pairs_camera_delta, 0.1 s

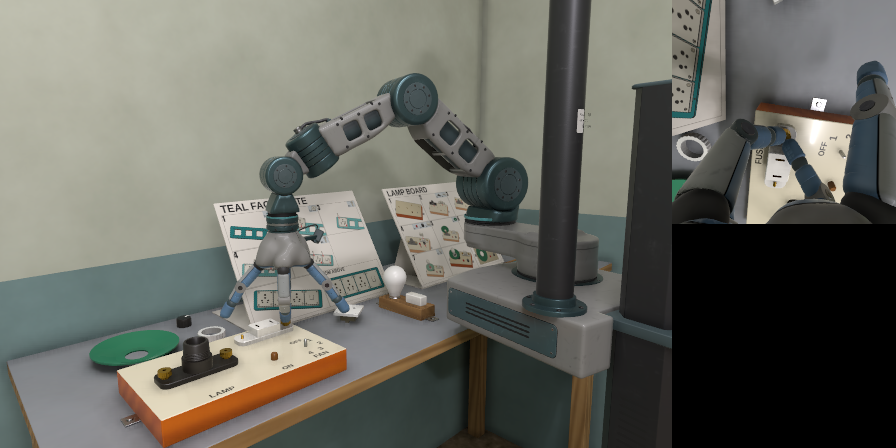R -96 169 887, 2 99 15, 9 15 -98, 1, tips 0 -10 155, 112 0 148, 0 10 156, -112 0 148. Base. Camera 374, -2 -99 -15

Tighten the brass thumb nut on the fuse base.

position x=+0 y=+1 z=+1 rotation rx=+0.0 ry=+0.3 rz=-0.1 grip=+8 thumb thumb_x=+0 thumb_y=-8 thumb_z=+1 index index_x=+10 index_y=+0 index_z=-8 middle middle_x=+0 middle_y=+6 middle_z=+0 ring ring_x=-9 ring_y=+0 ring_z=-7 | base forward=+0 left=+0 turn_left=+0.0
